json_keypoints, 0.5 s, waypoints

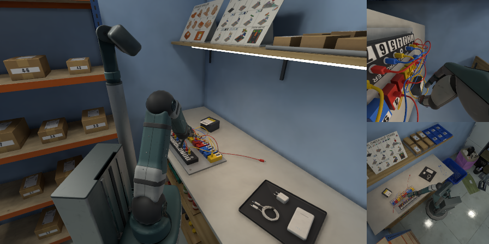R 198 613 146, 60 50 -63, -51 84 17, 12, tips 15 27 124, 15 66 125, 7 43 74. Base. Camera 219 -406 742, -8 89 -45, 100 7 -3
{"arm": {"points": [125.5, 553.3, 221.4, 206.2, 599.1, 143.6, 189.6, 626.3, 149.2], "thumb": [15.1, 27.3, 124.2], "index": [15.3, 66.1, 125.2], "middle": [6.6, 43.3, 73.9]}, "base": [0.0, 0.0, 0.000]}

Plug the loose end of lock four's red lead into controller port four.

{"arm": {"points": [184.7, 554.6, 289.2, 267.5, 584.4, 205.6, 253.0, 617.1, 210.7], "thumb": [15.1, 24.7, 124.1], "index": [15.3, 68.7, 125.2], "middle": [6.6, 43.5, 73.5]}, "base": [0.1, 0.0, 0.000]}
